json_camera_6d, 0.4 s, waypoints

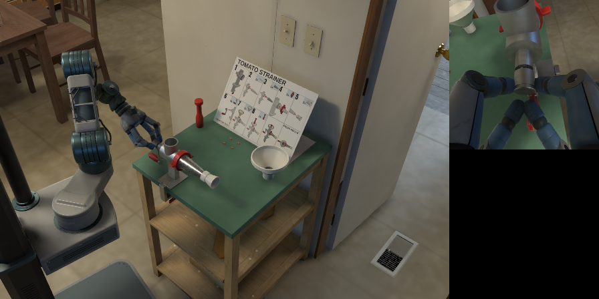R -273 -23 1758, 66 75 7, -71 60 37, 19, tips 0 -28 157, 30 0 156, 0 11 150, -11 0 150. Base. Camera 2031, 0 -75 -66
{"arm": {"position": [-0.273, -0.023, 1.758], "rotation": [-0.235, 0.289, -0.928, -0.714, 0.597, 0.367], "gripper": 0.019, "thumb": [0.000, -0.028, 0.157], "index": [0.030, 0.000, 0.156], "middle": [0.000, 0.011, 0.150], "ring": [-0.011, 0.000, 0.150]}, "base": [0.000, 0.000, 0.000]}

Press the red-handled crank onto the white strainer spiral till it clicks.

{"arm": {"position": [-0.272, -0.023, 1.758], "rotation": [-0.235, 0.289, -0.928, -0.714, 0.596, 0.367], "gripper": 0.053, "thumb": [0.000, -0.043, 0.157], "index": [0.046, 0.000, 0.157], "middle": [0.000, 0.034, 0.155], "ring": [-0.034, 0.000, 0.155]}, "base": [0.000, 0.000, 0.000]}
